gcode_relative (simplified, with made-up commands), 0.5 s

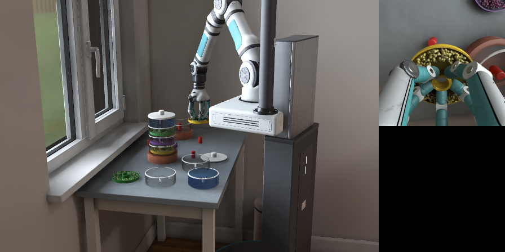R 477 -237 123, 0 0 -100, 67 -74 0, 23, tips 0 -20 145, 19 -6 146, 11 16 146, -12 16 145, -19 -6 146. Base. Camera -721 1758 713, 51 -82 -26, -85 -53 -1

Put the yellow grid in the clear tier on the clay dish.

G91 G1 X103.4 Y-5.5 Z3.7 A0.0 B0.0 C0.0 S8.9
M100 (thumb) 0.0 -1.6 0.9
M100 (index) 2.2 -1.5 2.3
M100 (middle) 1.4 1.7 1.8
M100 (ring) -0.5 1.0 1.0
M100 (little) -2.1 -0.8 1.8
